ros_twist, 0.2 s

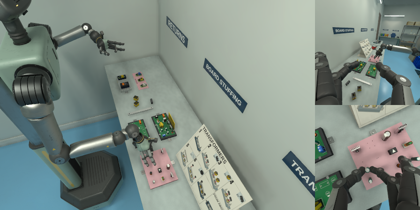R 501 -333 75, 38 -15 -91, -35 -93 1, 7, tips 0 -13 145, 23 79 145, 0 12 147, -23 78 145. L 429 293 410, 33 -94 -9, -94 -33 -1, 39, tips 0 29 145, 23 -99 132, 0 -28 146, -23 -99 132. Base. Camera 346 -901 1125, 22 64 -73, 94 -33 0

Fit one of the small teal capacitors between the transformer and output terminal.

right_twist: {linear: {x: -0.025, y: 0.062, z: 0.000}, angular: {x: -0.01, y: 0.01, z: 0.97}}
right_gripper: {position: 0.000}
right_thumb: {thumb_x: 0.000, thumb_y: 0.000, thumb_z: 0.000}
right_index: {index_x: 0.000, index_y: 0.000, index_z: 0.000}
right_middle: {middle_x: 0.000, middle_y: 0.000, middle_z: 0.000}
right_ring: {ring_x: 0.000, ring_y: 0.000, ring_z: 0.000}
left_twist: {linear: {x: 0.000, y: 0.000, z: 0.000}, angular: {x: 0.00, y: 0.00, z: 0.00}}
left_gripper: {position: 0.039}
left_thumb: {thumb_x: 0.000, thumb_y: 0.000, thumb_z: 0.000}
left_index: {index_x: 0.000, index_y: 0.000, index_z: 0.000}
left_middle: {middle_x: 0.000, middle_y: 0.000, middle_z: 0.000}
left_ring: {ring_x: 0.000, ring_y: 0.000, ring_z: 0.000}
cmd_vel: {linear: {x: 0.000, y: 0.000}, angular: {z: 0.00}}
